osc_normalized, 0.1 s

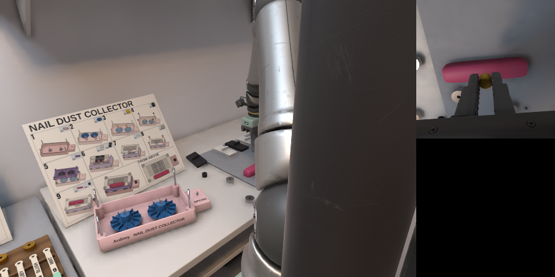R 442 -406 87, 0 -1 -100, 0 -100 1, 15. Base. Camera -109 265 492, 71 -59 -39, -65 -76 -5

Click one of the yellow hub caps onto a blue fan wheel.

[0.017, 0.178, 0.026, 0.000, 0.000, 0.000, 1.00, 0.000, 0.000, 0.000]
